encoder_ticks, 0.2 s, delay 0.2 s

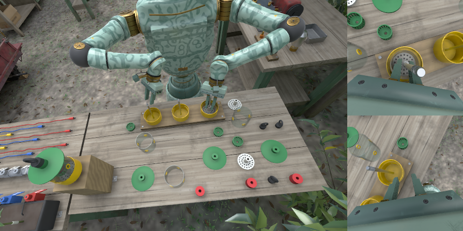R joints 113 35 -112 133 114 -119 11, 404 -199 932, 29 -37 -88, -79 -61 0, 34. L joints 103 41 -113 127 71 -69 -92, 464 105 884, 41 -24 -88, -50 -87 0, 19. Torso joints 279. Base. Camera 905 -29 1581, -51 -7 -86, 8 99 -12
3329,2443,771,3566,3341,696,2174,34,3222,2512,767,3487,2856,1261,997,19,279,0,0,2048

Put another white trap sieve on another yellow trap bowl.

3328,2436,774,3567,3341,697,2171,34,3232,2514,769,3492,2868,1258,996,38,279,0,0,2048
